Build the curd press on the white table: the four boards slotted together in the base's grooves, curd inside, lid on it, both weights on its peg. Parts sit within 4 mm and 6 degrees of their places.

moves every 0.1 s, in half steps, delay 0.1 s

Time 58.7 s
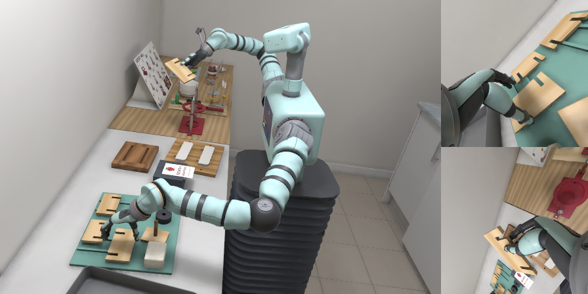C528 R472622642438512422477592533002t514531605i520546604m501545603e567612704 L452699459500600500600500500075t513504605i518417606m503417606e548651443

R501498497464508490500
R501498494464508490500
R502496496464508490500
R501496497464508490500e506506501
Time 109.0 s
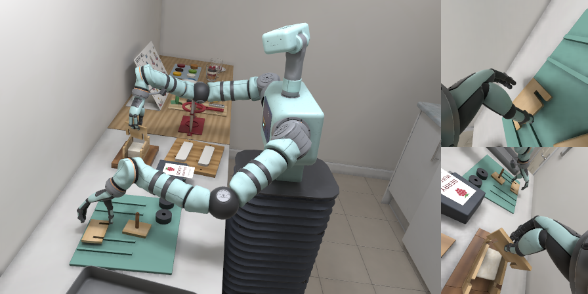C528 R439670581505599512470513406002t514531605i518546605m503544603e496649639 L429700476500597477600501502070t513502605i518420605m504420605e523659462

R504502495497464509500
R504502495496466508500
R504506495497470507500
R505508497498472508500
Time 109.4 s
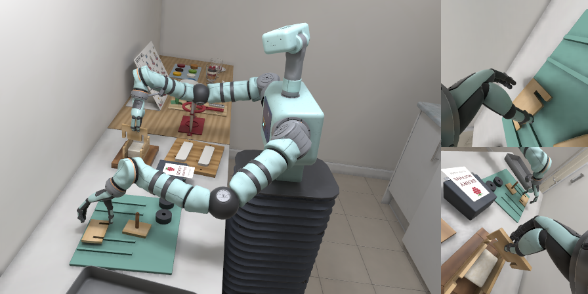C528 R439672579496599510495510401002t514531605i518546605m503544603e496650637 L429700476500597477600501502070t513502605i518420605m504420605e523659462

R503510498499478506500
R504512499498486504500
R503510501
R502508503500498500500
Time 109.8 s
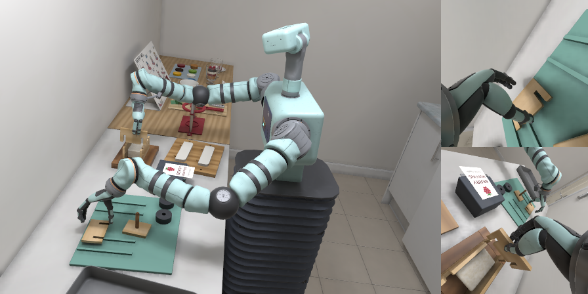C528 R439675578490599508509508401002t514531605i518546605m503544603e496652635 L429700476500597477600501502070t513502605i518420605m504420605e523659462

hold
hold
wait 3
R502498503 L502496503
hold
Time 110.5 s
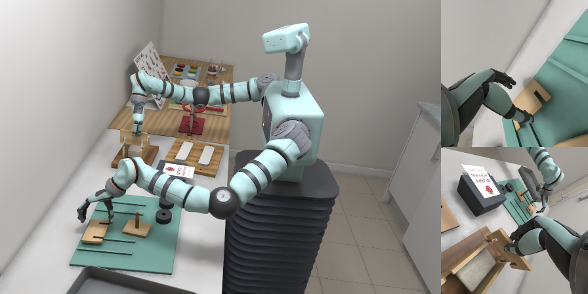C528 R439676578491599508510509401002t514531605i518546605m503544603e496652635 L429700476500597477600501502070t513502605i518420605m504420605e523659462

hold
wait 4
R504498502502502499500 L504498502
R504500502502506496500 L504502502
R503502501502506496500 L503504501
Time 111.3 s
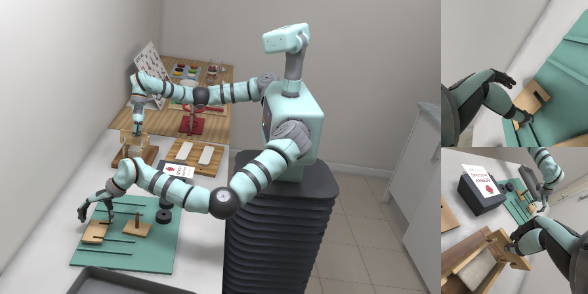C528 R439676579492599509508510401002t514531605i518546605m503544603e496652635 L429700476500597477600501502070t513502605i518420605m504420605e523660462

R503504501502504499500 L502504499
R503504501 L502502499500498500500
R504504502 L503502498499498498500
R504504502 L504502495
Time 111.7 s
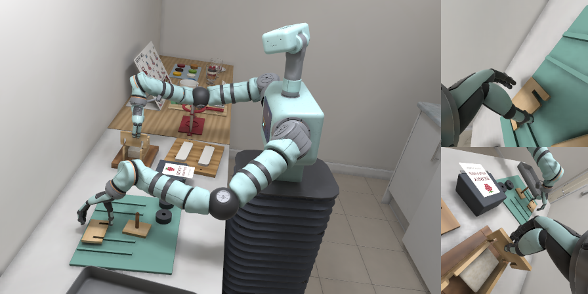C528 R439678578493599510506510401002t514531605i518546605m503544603e496653635 L429702476501597477600500503070t513502605i518420605m504420605e523660462

R502506503 L503504498
R501508502 L503504501
R503508501 L503504501
R504508502 L503504501
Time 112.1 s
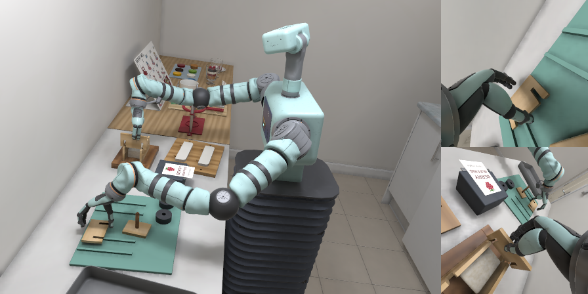C528 R439680578493599510506510401002t514531605i518546605m503544603e497654635 L429704475501597476600500503070t513502605i518420605m504420605e523661462

R504508502 L502504503
R504508502 L502502503
R504506502 L503502501
R503506501 L503504501
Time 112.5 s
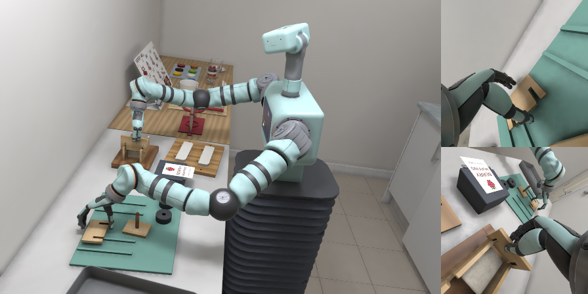C528 R439683579493599510506510401002t514531605i518546605m503544603e497655635 L429705475501597476600500503070t513502605i518420605m504420605e524661463

R501508502 L501504502
R502508503 L501504502
R502508503 L504504502
R504508502 L504502502
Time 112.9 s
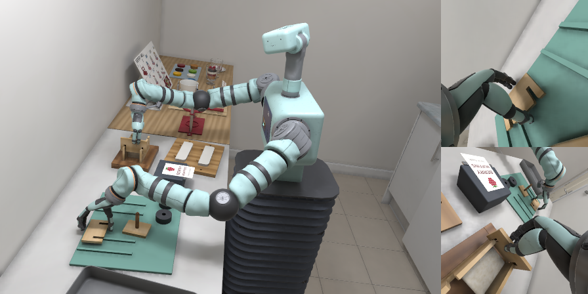C528 R439685579493599510506510401002t514531605i518546605m503544603e497656635 L429707475501597476600500503070t513502605i518420605m504420605e524662463

R504508502
R503506501
R501508502
R502508503
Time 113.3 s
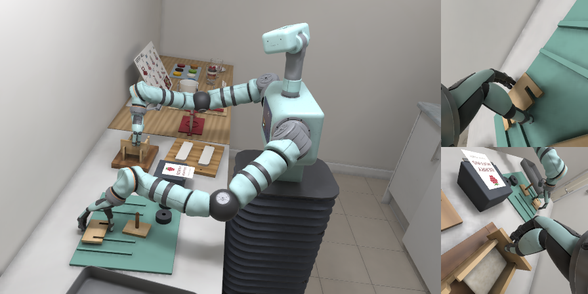C528 R439688578493599510506510401002t514531605i518546605m503544603e498657634 L429707475501597476600500503070t513502605i518420605m504420605e524662463

R504508502e503508491
R504508502
R504506502
R503506501
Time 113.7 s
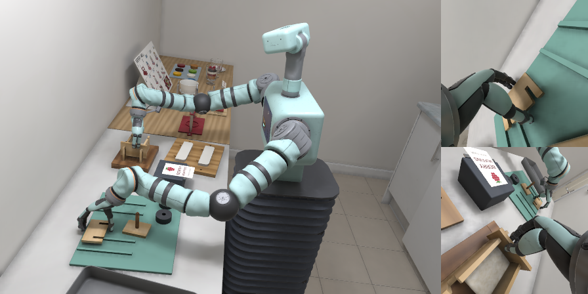C528 R439690579493599510506510401002t514531605i518546605m503544603e499659634 L429707475501597476600500503070t513502605i518420605m504420605e524662463

R501508502
R502508503
R504508502
R504506502
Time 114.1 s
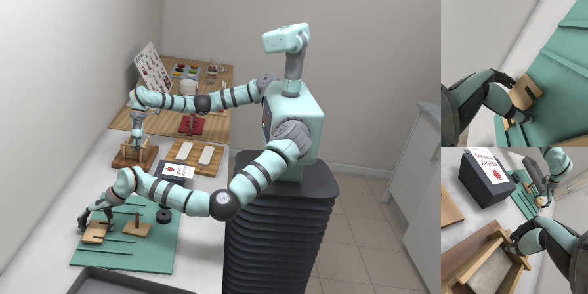C528 R439693578493599510506510401002t514531605i518546605m503544603e499660633 L429707475501597476600500503070t513502605i518420605m504420605e524662463

R504504502
hold
hold
Lt501492500i500508500m500508500
Lt502485500i500514501m500512500
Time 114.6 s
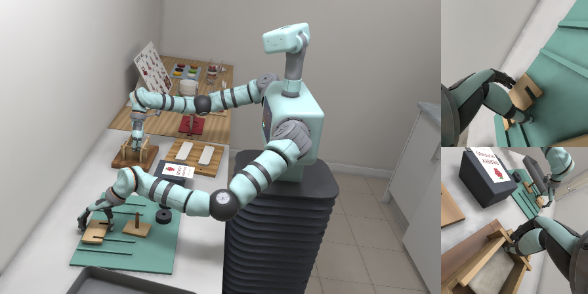C528 R439694579493599510506510401002t514531605i518546604m503544603e499661633 L430707475501597476600500503070t513502605i518420605m504420605e524662463

Lt502485500i500514501m500512500
Lt502488500i500512500m500511500
Lt502482499i500514499m499512499
Lm499512498
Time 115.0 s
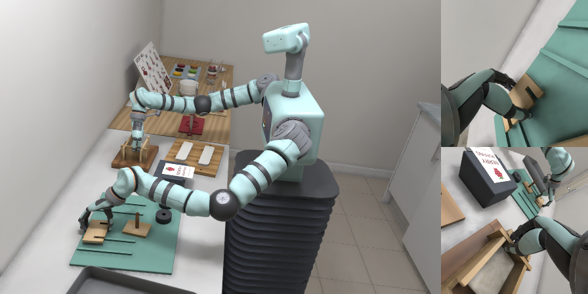C528 R439694579493599510506510401002t514531605i518546604m503544603e499661633 L429707475501597476600500503055t515496605i518428606m504429606e524662463

Li500512499m500510498
Lt499480498
hold
hold
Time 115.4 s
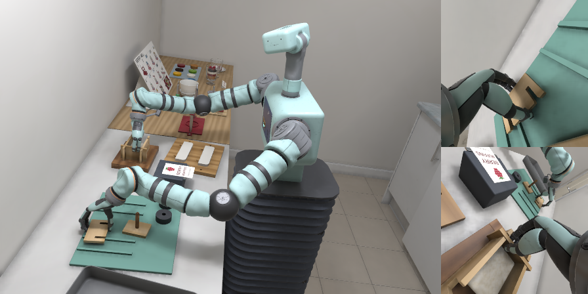C528 R439694579493599510506510401002t514531605i518546604m503544603e499661633 L429707475501597476600500503055t516497605i518429606m503430606e524662463

R501496502t499504499i500493498m500498499 L501494502
R501494502t499500500i500499500m500499500 L502490503
Rt500499500i500501500m500501500 L503480505498502501500
R504492502t500500499i500502500m500502500 L503472505499504503500
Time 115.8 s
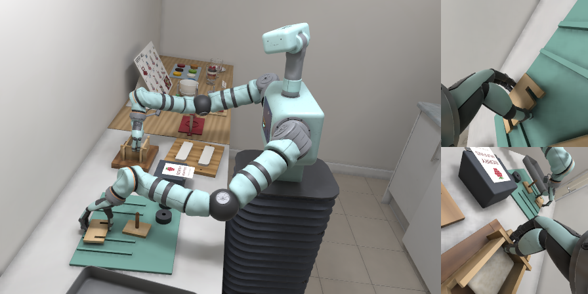C528 R439693578493599510506510401005t514528606i518546605m503545603e499660633 L429706475501597476600500503055t515497604i518430606m503430606e524662463

R504488502t500499500i500503500m500503500 L506462508499506503500
R504482502499502498500t500498500i500503500m500503500 L508452512499508506500
R502470503499508496500t500491499i500510500m500509501 L507446517498510508500
R501462502500514493500t499492499m500509501 L508444519498514508500
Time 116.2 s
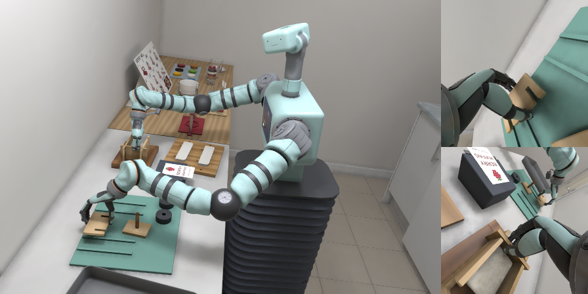C528 R439691578494599510505510401009t514527606i518550605m503548603e498659634 L430698477496597476600504497055t515497604i518430606m503430606e525659460

R498458501499520488500t499495499i500506500m500508501 L508444519498516508500
R498456501499524484500i500502500m500504501 L507442522498514508500
R499458503499528481500 L508446526498514508500
R498460504499532481500 L510450529500514507500
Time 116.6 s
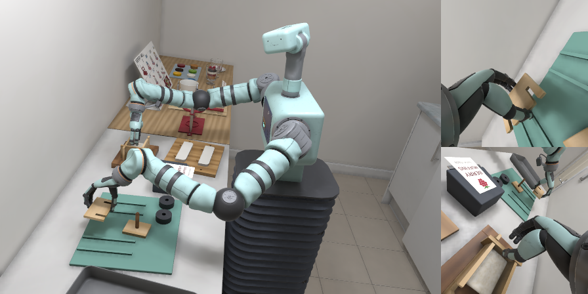C528 R438682578506599510490510401024t513521605i518557605m503557605e496653633 L431686481487596475599510486055t515497604i518430606m503430606e527656457

R497460502499532481500 L512456535500516507500
R499462503499532481500 L514460541498516508500
R499462503499532481500 L514464546498514508500e496490498
R499462503499532481500 L514466549498514508500
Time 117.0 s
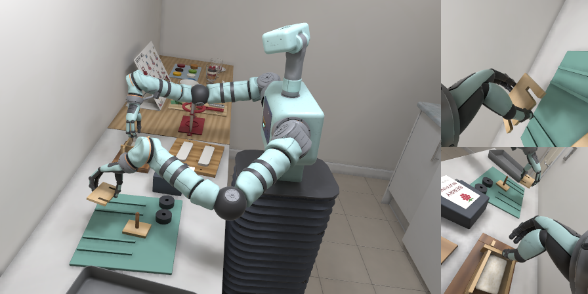C528 R438674578523597506467513406024t513521605i518557605m503557605e494647633 L433678489478595477596516475055t515497604i518430606m503430606e527653455

R501462504498532479500 L515468550498516508500
R499462506499532481500 L515468550498516508500
R501462504501532480500 L515468550498514508500
R501460502501532480500 L515470550498514508500
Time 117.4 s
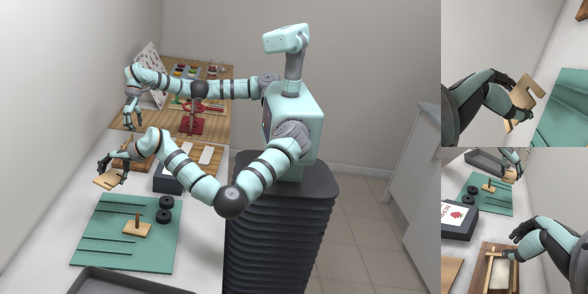C528 R437666579538593498448519417024t513521605i518557605m503557605e493641633 L436671500470593478591521464055t515497604i518430606m503430606e526652456

R499462503499532481500 L515470548498516508500
R501462504499532481500 L515468548498516508500
R502462506499532481500 L515468550500514507500
R501464504499532481500 L515468550500514507500
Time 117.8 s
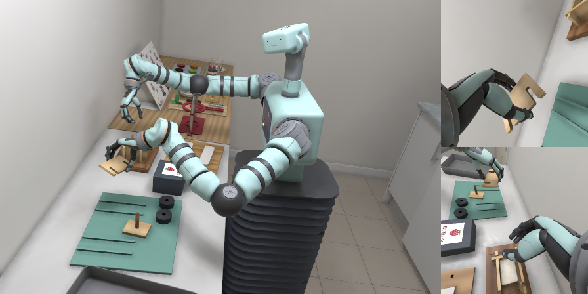C528 R437658578550586487432528432024t513521605i518557605m503557605e492636634 L438665510461590481585527454055t515497604i518430606m503430606e524652457

R501464504499532481500 L514468549498514508500
R502462503499532481500 L515470548498516508500
R502462503499532481500 L517468549498516508500
R503462505499532481500 L515468550498514508500
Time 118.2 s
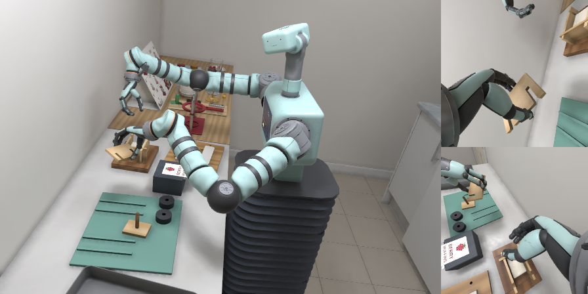C528 R437650579557578473423539450024t513521605i518557605m503557605e492631634 L441659521454588485577531444055t515497604i518430606m503430606e521651459

R503462505499532481500 L514470549498514508500
R502462506499532481500 L514468549498516508500
R502464503498532479500 L515468548498516508500
R504462502498530479500 L515468548498514508500
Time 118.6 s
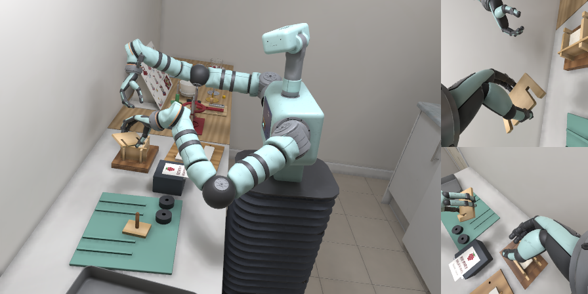C528 R437642579559569458419551469024t513521605i518557605m503557605e492626636 L444652532447584490568535436055t515497604i518430606m503430606e518650463

R503462505499532481500 L515470548498514508500
R503464505499532481500 L514470549498516508500
R503464505501532480500 L515468550498516508500
R505462504501532480500 L517468549498516508500
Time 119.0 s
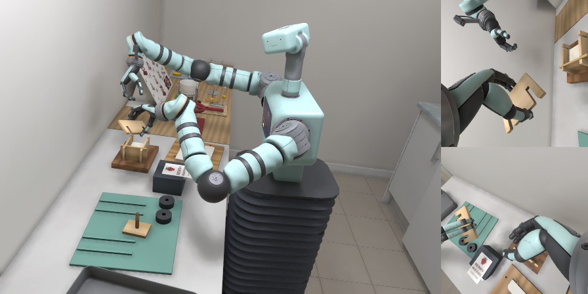C528 R437634579557559443423563488024t513521605i518557605m503557605e493621637 L446646542441581495558538428055t515497604i518430606m503430606e514648467

R505462504499532481500 L515470548500514507500
R504462502499530481500 L515470548500514507500
R504466499499530481500 L515468548500516510500
R509472496499528484500 L514470546500516510500
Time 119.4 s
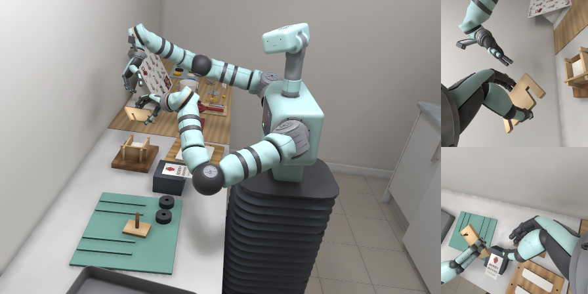C528 R436626579550551430433574506024t513521605i518557605m503557605e493616638 L449640553436577501547540422055t515497604i518430606m503430606e510646472

R514484488499522488500 L513472540498514508500
R517494479500514490500 L512476535499510506500
R519504475501508494500 L508482526501508504500
R520512472 L506488515
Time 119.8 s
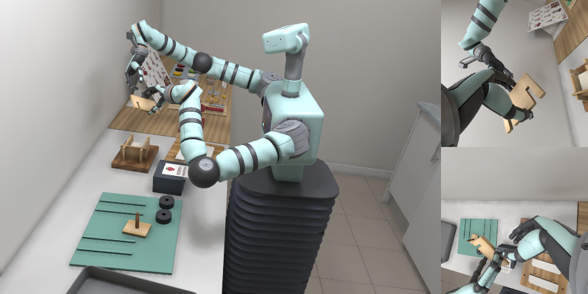C528 R439624575544547423441579515024t513521605i518557605m503557605e494616639 L451634562432573506538542417055t515497604i518430606m503430606e507644476

R516510477
R512504485 L503496501500502500500
R510502493
R506500498
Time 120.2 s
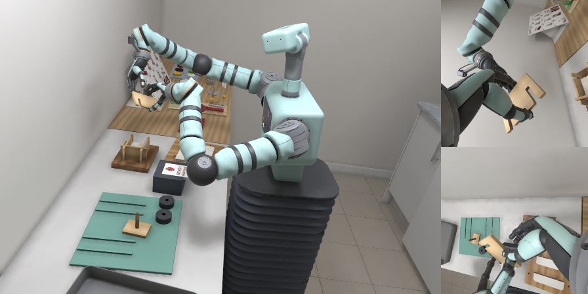C528 R441626571543547423441579516024t513521605i518557605m503557605e493618640 L451634563432573508536542417055t515497604i518430606m503430606e506644477

hold
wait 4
L504498499
hold
hold
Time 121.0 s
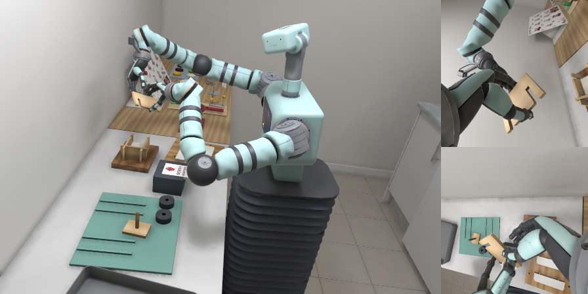C528 R441627571543547423441579516024t513521605i518557605m503557605e493618640 L451634563432573508536542417055t515497604i518430606m503430606e507644476

hold
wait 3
R504500492
R507504486503498498500
R513510479
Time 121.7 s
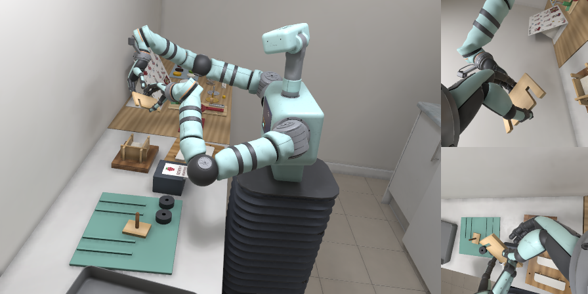C528 R442627569544547424442580516024t513521605i518557605m503557605e493618638 L451634563432573508536542417055t515497604i518430606m503430606e507644476

R516512477502498499500
R515510480502498499500
R513506487
R508502494
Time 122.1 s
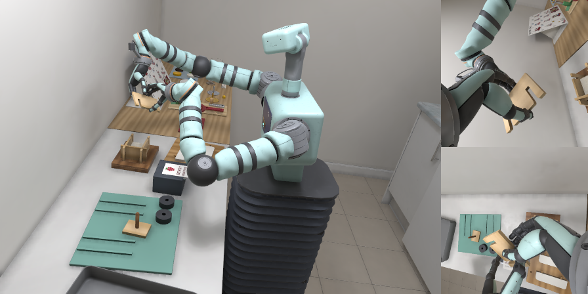C528 R444630565545548425442580516024t513521605i518557605m503557605e493619637 L451634563432573508536542417055t515497604i518430606m503430606e507644476

hold
hold
Rt501508500i500494500m500494500
Rt501514499i500493500m500490498
Rt501514499i500492500
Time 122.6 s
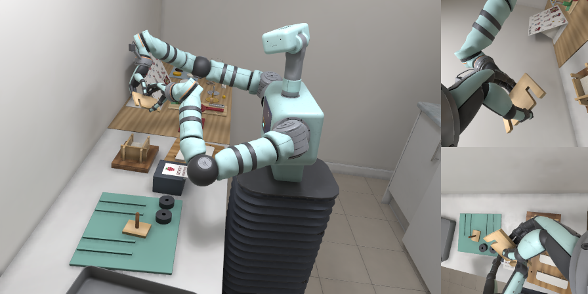C528 R444630564545548425443580516014t513526605i518553605m503553605e493619637 L451634563432573508536542417055t515497604i518430606m503430606e507644476

Rt501512498i500491498m501490497
Rt501511497i499490497m501490496
Rt502515495i499489496m501490496
Rt502521493i499489496m501489495
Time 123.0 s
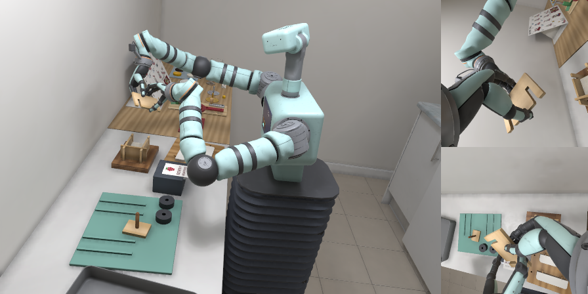C528 R444630565545548425442580516003t514531605i518547604m504547604e493619637 L451634563432573508536542417055t515497604i518430606m503430606e507644476

Rt502522492i499488495m500489494
Rt501522491i499487494m500488493
Rt501524490
Rt501524489i500487494
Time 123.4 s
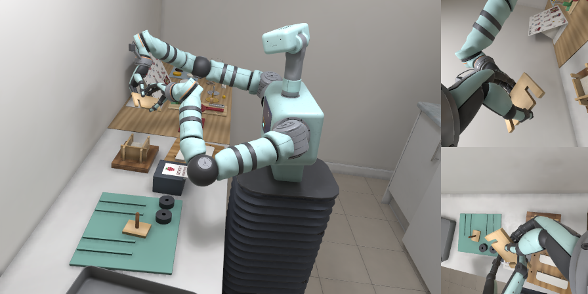C528 R444630565545548425442580516002t513532605i517547604m501546603e493619637 L452634563432573508536543417055t515497604i518430606m503430606e507644476

hold
R504498499 Lt499485500i500508500m500507499
Lt500495500i500503500m500502500
L503494501t500501500i500499500m500499500
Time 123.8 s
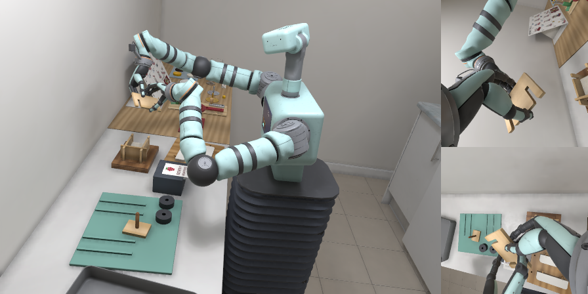C528 R444630564545548425442580516002t513532605i518547604m501546603e493619637 L452634563432573508536543417056t516498604i518430606m503430606e507644476

Lt500501500i500498500m500498500
L506494501t500501500i500498500m500498500
L510490500t500501500i500497500m500497500
L516484499t499505500i500493500m500493500
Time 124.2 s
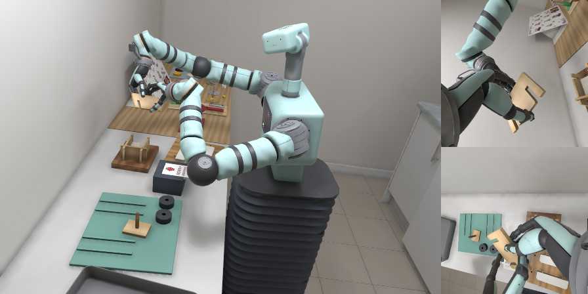C528 R444630564545548425443580516002t514532605i518547604m501545603e493619637 L452633563432573508536542417060t516500604i518427606m503428606e507643476

R502498503498498501500 L525474495t498504500i500493500m500491500
R502500503499494503500 L534468489499500498500t498502500m500493499
R502504506500488507500 L538476477497504495500t498499500
R502508511501482512500 L533490460496506491500
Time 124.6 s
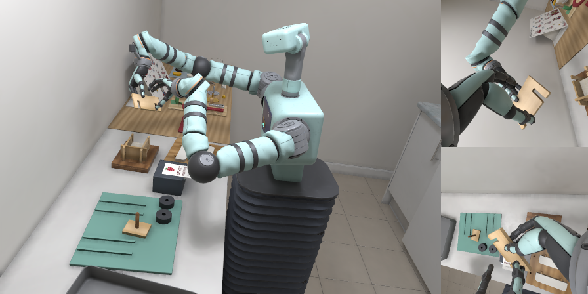C528 R444631565548549427440579513002t514532605i518547604m501545603e493620637 L458628560433574508535541416071t514503604i518420606m503419605e508638473

R500512514500476514500 L521514442495510486500i499499500
R498516516500472517500 L509534428493512483500e547514444
R498518516499470520500 L504548420491514480500e552520445
R500518517499468520500 L500556418493514478500
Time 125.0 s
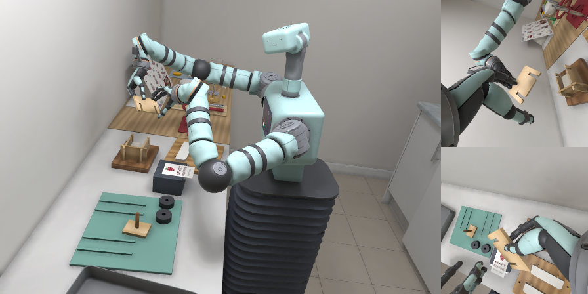C528 R444635569555556438429570500002t514532605i518547604m501545603e493623637 L461635545444582510532532411071t513502604i517419606m503419605e518640460

R501520519499468520500 L499558416493514478500
R501518519499468520500 L499558416491514480500
R501518519499468520500 L498558419490514478500
R499516520499468520500 L498558419490514478500
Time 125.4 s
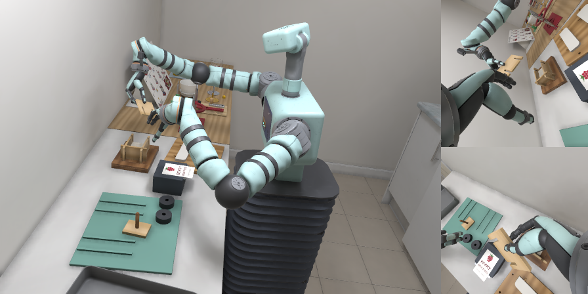C528 R443640573560564452421558480002t514532605i518547604m501545603e493628638 L461649526459591510527522406071t513502604i517419606m503419605e529642451

R501518519499468520500 L498558419491514480500
R501518519499468520500 L498558419491514480500
R501518519501468519500 L498558419490514478500
R501518519501468519500e499520491 L498558419490514478500
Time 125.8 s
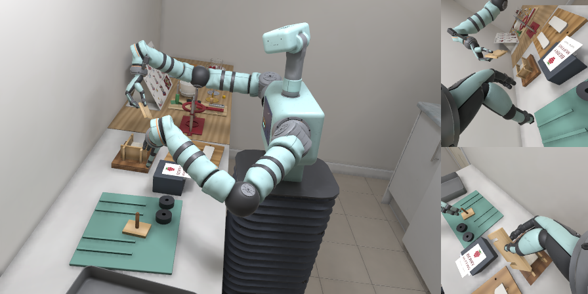C528 R443645577559573466421546461002t514532605i518547604m501545603e493631639 L460663507475597508519513403071t513502604i517419606m503419605e534644448

R501518519499468520500 L498558419491514480500
R502518518499468520500 L498558419491514480500
R503516519499468520500 L500556425491514480500
R503518519499468520500 L500554432490512482500
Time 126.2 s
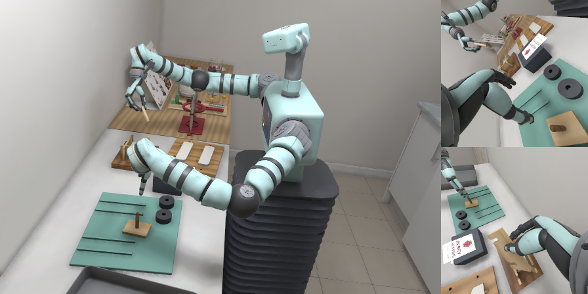C528 R442650581554582480427534441002t514532605i518547604m501545602e493636639 L460677489491600504509505401071t513502604i517419606m503419605e533645449

R502518521499468520500 L498546448491510487500
R502518521501468519500 L500536464493508490500
R502518521501468519500 L502522482496504493500
R503518519499466520500 L502512496
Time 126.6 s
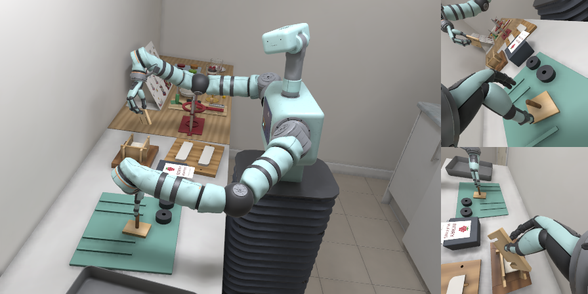C528 R442655586544589493439524425002t514532605i518547604m501545602e494640640 L460686480500600501503501400071t513502604i517419606m503419605e530647451

R503518519499466520500 L503504501
R503516519499468520500
R505518521501470519500
R505518521501468519500
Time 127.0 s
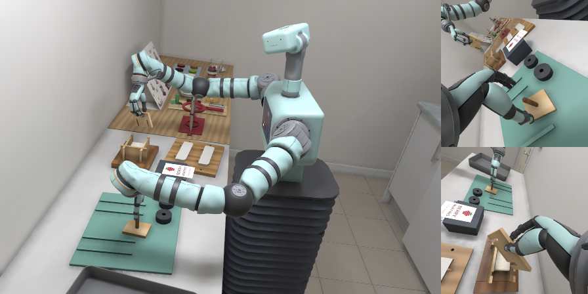C528 R441660590531595502456516411002t514532605i518547604m501545602e495645642 L460687480500600500503500400071t513502604i517419606m503419605e530647451

R502520521499468520500
R502518521499468520500
R505518521499468520500
R505518521499468520500
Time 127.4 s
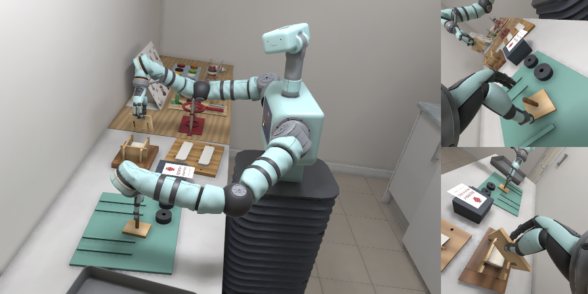C528 R441665594515599507478510403002t514532605i518547604m501544602e496649644 L460687480500600500503500400071t513502604i517419606m503419605e530647451

R503518522501468519500
R502520521501468519500e507522496
R503520519500470517500 L501496502
R505522518498474516500
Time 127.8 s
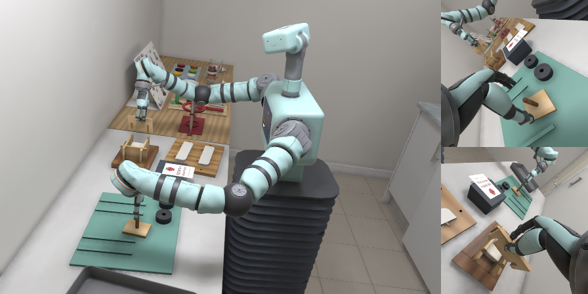C528 R441670598498600509500509400002t514532605i518547604m501544602e498655645 L460687480500600500503500400071t513502604i517419606m503419605e530647451

R503522515499480513500
R502522511501486509500
R503516505501492504500
R504510502
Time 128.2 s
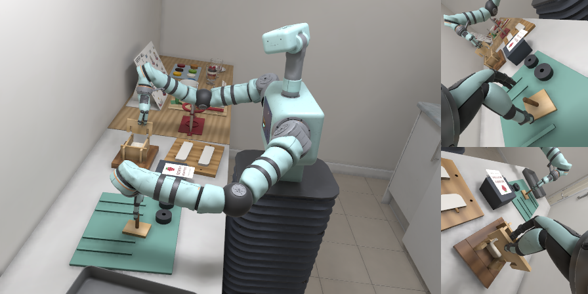C528 R440675600490599508511509401002t514532605i518547604m501544602e500659646 L460687480500600500503500400071t513502604i517419606m503419605e530647451

hold
hold
hold
hold
hold
R502496503 L502496503
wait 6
R501500502502500499500 L504498502t499494500i500504499m500506500
